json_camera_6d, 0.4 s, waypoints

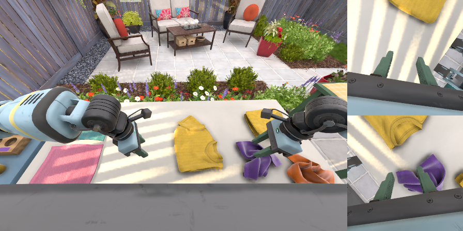R 311 120 440, -26 60 76, 35 -68 65, 49. L -115 119 442, 26 60 76, 34 68 -65, 51. Base. Head 0 52. Camera 1362, 0 -62 -78
{"right": {"position": [0.311, 0.120, 0.440], "rotation": [-0.901, -0.433, 0.030, 0.347, -0.677, 0.649], "gripper": 0.049}, "left": {"position": [-0.115, 0.119, 0.442], "rotation": [0.905, -0.425, 0.025, 0.337, 0.681, -0.650], "gripper": 0.051}, "base": [0.000, 0.000, 0.000], "head": [-0.001, 0.899]}

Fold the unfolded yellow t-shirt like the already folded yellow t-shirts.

{"right": {"position": [0.292, 0.132, 0.456], "rotation": [-0.743, -0.612, 0.271, 0.638, -0.525, 0.563], "gripper": 0.046}, "left": {"position": [-0.046, 0.056, 0.505], "rotation": [0.747, -0.643, 0.173, 0.626, 0.590, -0.510], "gripper": 0.048}, "base": [0.000, 0.000, 0.000], "head": [0.001, 0.898]}
